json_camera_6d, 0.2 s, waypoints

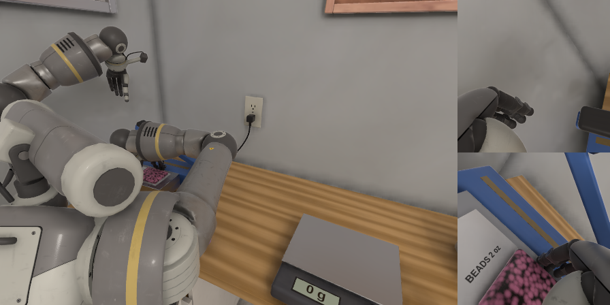R -295 82 893, -1 90 43, 40 -39 83, 81, tips 13 -16 100, 18 95 102, 4 94 102, -11 95 99, -23 91 84. L -359 -195 837, -2 90 43, 44 39 -81, 81, tips 13 10 103, 18 -89 104, 3 -89 105, -11 -90 102, -24 -88 86. Camera 1331, 2 -90 -43
{"right": {"position": [-0.295, 0.082, 0.893], "rotation": [-0.917, -0.182, 0.354, 0.398, -0.395, 0.828], "gripper": 0.081, "thumb": [0.013, -0.016, 0.100], "index": [0.018, 0.095, 0.102], "middle": [0.004, 0.094, 0.102], "ring": [-0.011, 0.095, 0.099], "little": [-0.023, 0.091, 0.084]}, "left": {"position": [-0.359, -0.195, 0.837], "rotation": [0.897, -0.171, 0.408, 0.442, 0.394, -0.806], "gripper": 0.081, "thumb": [0.013, 0.010, 0.103], "index": [0.018, -0.089, 0.104], "middle": [0.003, -0.089, 0.105], "ring": [-0.011, -0.090, 0.102], "little": [-0.024, -0.088, 0.086]}}

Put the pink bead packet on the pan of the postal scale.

{"right": {"position": [-0.295, 0.079, 0.891], "rotation": [-0.914, -0.187, 0.359, 0.405, -0.392, 0.826], "gripper": 0.077, "thumb": [0.013, -0.004, 0.105], "index": [0.018, 0.089, 0.104], "middle": [0.004, 0.082, 0.106], "ring": [-0.011, 0.082, 0.102], "little": [-0.023, 0.081, 0.090]}, "left": {"position": [-0.358, -0.196, 0.838], "rotation": [0.900, -0.169, 0.403, 0.436, 0.398, -0.807], "gripper": 0.081, "thumb": [0.013, 0.010, 0.103], "index": [0.018, -0.089, 0.104], "middle": [0.003, -0.089, 0.105], "ring": [-0.011, -0.090, 0.102], "little": [-0.024, -0.088, 0.086]}}
